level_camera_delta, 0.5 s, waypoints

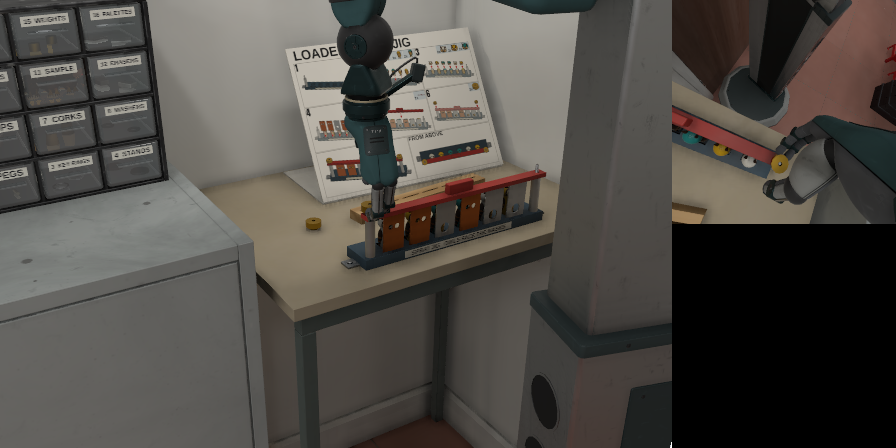R 46 428 1036, -12 80 58, 18 60 -78, 40, tips 15 20 125, 24 73 126, 6 76 126. Base. Camera 551, -1 42 91, 100 2 0

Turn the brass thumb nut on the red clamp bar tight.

R501501502501630501486t500499500i500499500m500493499 B500500500
